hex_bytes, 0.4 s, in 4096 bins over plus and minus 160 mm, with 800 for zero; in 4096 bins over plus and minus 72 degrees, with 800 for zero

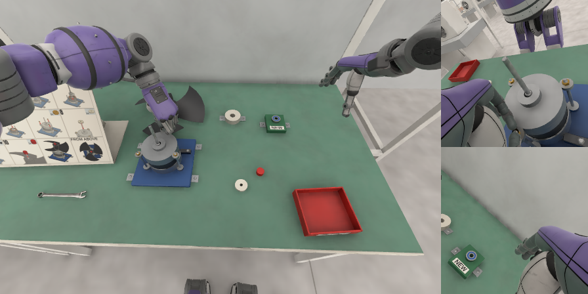R 301 328 391, 0 100 0, -15 0 99, 96, tips 15 -12 123, 21 106 124, 4 106 125, -13 107 122. L -173 446 377, -8 100 0, -68 -5 74, 0, tips 18 -34 106, 19 -55 108, 6 -44 68, -10 -40 60. Base. Head 4 55. Camera 537, 0 82 57, 100 0 0

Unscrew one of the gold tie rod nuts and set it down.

8008008008008008000008008008008008008008008008008008008007FD8237FF831840394FFF7F77F27FB8008008008017F97D58007F17E3800800800800800
